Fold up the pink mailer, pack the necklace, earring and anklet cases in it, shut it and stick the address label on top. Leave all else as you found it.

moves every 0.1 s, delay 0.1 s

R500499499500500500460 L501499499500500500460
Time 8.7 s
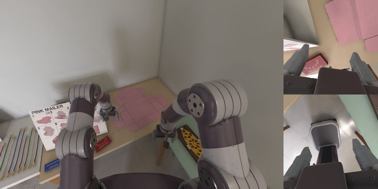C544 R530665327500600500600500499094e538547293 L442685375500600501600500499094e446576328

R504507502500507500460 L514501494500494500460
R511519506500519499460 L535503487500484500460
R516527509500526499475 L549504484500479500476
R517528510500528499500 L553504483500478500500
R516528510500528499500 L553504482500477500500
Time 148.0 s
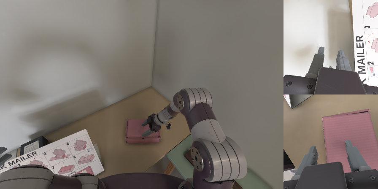C544 R502675349436577497495500600063e542571315 L363623296519530593500595469030e402560250

R515508500500501501460e509508501 Le503504501
R530516502500502501460
R528517503500502500473
R518515502
R508514500
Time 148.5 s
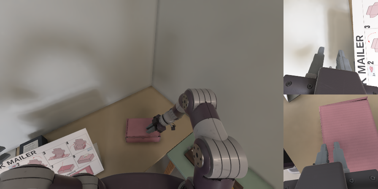C544 R511678350435576498497500600015e548573318 L363621296519530593500595469030e403559250

R502512499
R501507500
hold
R501505499
hold
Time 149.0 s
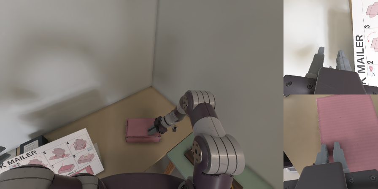C544 R513683351435576498497500600015e550577320 L363621296519530593500595469030e403559251

R501503500 L504499504500500500486
R504495500501500500500 L515497519499499499500
R509486502503500500500 L527495535498498498500
R520484506510500499500 L534493541497498498500
R531488507518501499500 L534493541497498498500
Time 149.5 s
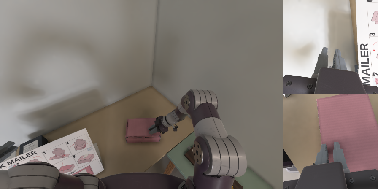C544 R515680351435576500497498600015e551574318 L369621304518531593502595468016e408555255

R536493507523501499500 L533494540498498498500
R537498508525501499500 L533495539498498498500
R534505509526501499500 L533495540497498498500
R529510509528501499500 L534495541497498498500
R521516510528502498500 L535496540498498498500
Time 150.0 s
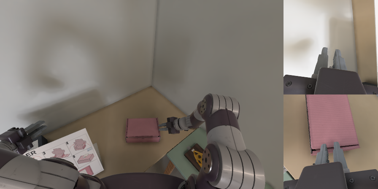C544 R533677355437571532498458591015e561574309 L387618328516535592507593463016e423547265

R513523509527503498500 L537497537497498498500e525490510
R506528507525503498500 L539498534496498498500e522488509
R501530505521503499500e503548499 L541499532496499498500e521490507
R497528502513502499500 L543501530496499498500
R494522499506501499500 L545502528495500499500
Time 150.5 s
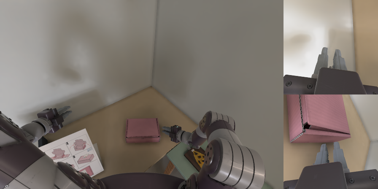C544 R539691359440550563499421561015e567595307 L407618348514541590512590458016e436542270

R495512498 L546503526495500499500
L546503525495500498500
L546504524494500499500
L546506524495501499500
L545514522495501499500
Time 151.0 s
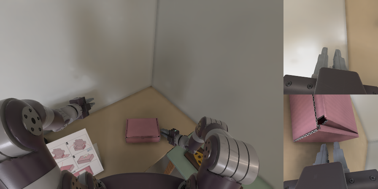C544 R537697359441547566498418557015e566602307 L433620364514550586514585449016e446541272

L542523519496502500500
L537533513497503501500
L531541506497503502500
L526546501498503503500
L522548498499503503500
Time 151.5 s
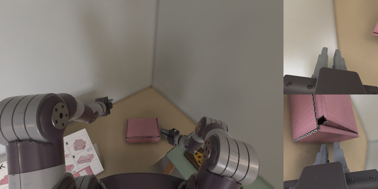C544 R537697359441547566499418557015e566602307 L454635373516556581511580442016e449548284

L518550495499503503500
L514551492499504502500
L510551487499504501500
L506550483500503501500
L502550481500503500500
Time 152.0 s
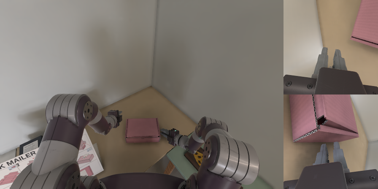C544 R537697359441547566499418557015e566602307 L464663370519559578504579439016e452564301

L500549479
L501547477499502500500
L503543477
L503534480
L503523483
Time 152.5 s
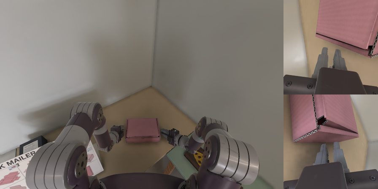C544 R537697359441547566499418557015e566602307 L465689360522560577501579438016e452586312

L502512490
Le500508529
Le499503527
Le499503528
Le499503528
Le499504528
Le499504528
L499500500
Le498504528
